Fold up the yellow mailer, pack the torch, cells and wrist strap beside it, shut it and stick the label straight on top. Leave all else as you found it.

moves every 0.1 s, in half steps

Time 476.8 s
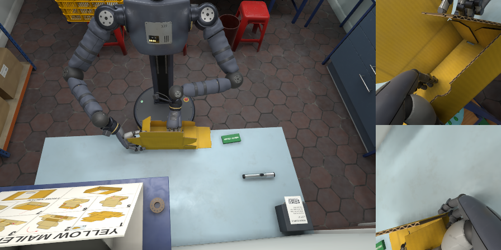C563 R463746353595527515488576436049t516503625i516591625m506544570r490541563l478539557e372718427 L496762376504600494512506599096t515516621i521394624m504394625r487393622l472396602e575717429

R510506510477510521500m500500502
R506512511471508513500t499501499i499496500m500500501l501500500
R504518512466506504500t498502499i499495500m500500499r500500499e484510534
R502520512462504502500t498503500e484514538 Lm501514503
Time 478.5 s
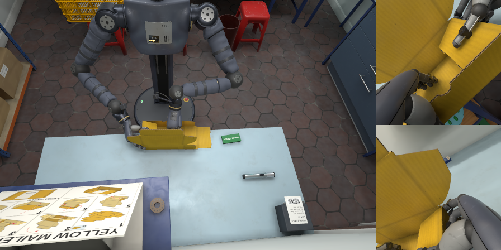C563 R465753357589543483476511404052t527501624i515592625m506544573r490540564l478539558e372730446 L496763376504600494512506599096t515516621i521394624m504393625r487393622l472396602e575717429

R503510485517514511500t492499500i500501500m500500501
R504504482516518514500t492499501i500504500m500500501r500500501l500500501
R503500485513520516500t491501501m500500502
R502502492510522519500t490503501
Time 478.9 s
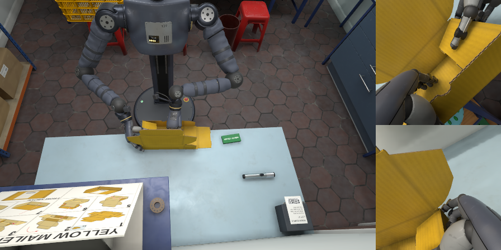C563 R465754355583552479465520409058t522495624i515593626m506543573r490540565l479539559e378734444 L496763376504600494512506599096t515516621i521394624m504393625r487393622l472396602e575717429

R502502495509524520500t491505500m500500502e537518489
R501504497509524520500t492506500m500500502
R501504497509524520500t494506500
R501504497510524522500t495506500
